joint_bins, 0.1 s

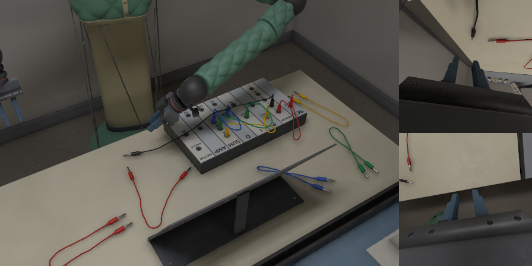R joints 31 63 -32 125 61 -82 26, 685 -356 1033, 39 14 -91, 35 -94 0, 29. L joints 76 48 -97 106 115 -47 118, 693 70 941, -16 -68 -71, 98 -21 -1, 29. Torso joints 775. Camera 1775 8 1938, -70 15 -70, 21 98 0

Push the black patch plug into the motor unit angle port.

128 128 128 128 128 128 128 68 118 127 130 125 132 141 123 67 128
